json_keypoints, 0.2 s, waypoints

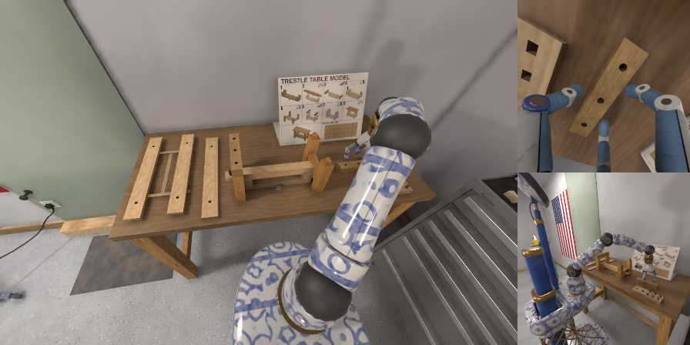R 500 -365 45, -1 -1 -100, 100 -1 -1, 69, tips 0 -43 146, 37 21 146, -37 21 146. Base. Camera 16 140 642, 63 -9 -77, -14 -99 0
{"arm": {"points": [500.7, -364.7, 164.7, 455.4, -365.2, 45.0, 544.5, -365.6, 44.4], "thumb": [0.0, -42.7, 146.4], "index": [36.7, 21.5, 146.3], "middle": [-36.7, 21.4, 145.9]}, "base": [0.0, 0.0, 0.000]}

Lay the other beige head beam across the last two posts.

{"arm": {"points": [500.5, -365.6, 150.4, 456.5, -364.9, 30.2, 545.8, -366.2, 30.7], "thumb": [0.0, -43.4, 146.4], "index": [36.9, 21.7, 146.4], "middle": [-36.6, 21.3, 146.0]}, "base": [-0.1, -0.3, 0.000]}
